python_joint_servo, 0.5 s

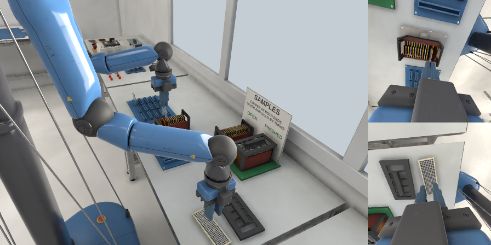R joints 36 6 82 0 -88 47, 396 -447 881, 0 0 -100, -99 -12 0, 20. L joints -22 6 97 0 -103 -67, 443 66 964, 0 0 -100, -100 -1 0, 1. Torso joints 845. Base. Camera 122 -825 1478, 36 76 -54, 91 -41 2
right.servo_j([0.632, 0.105, 1.434, 0.001, -1.537, 0.824])
right.gripper.move(0.020)
left.servo_j([-0.392, 0.106, 1.691, -0.003, -1.802, -1.172])
left.gripper.move(0.001)
torso.move(0.845)
base.move(0.000, 0.000, 0.000)

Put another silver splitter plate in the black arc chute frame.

right.servo_j([0.633, 0.105, 1.432, 0.001, -1.536, 0.823])
left.servo_j([-0.397, 0.109, 1.648, 0.002, -1.761, -1.165])
left.gripper.move(0.000)
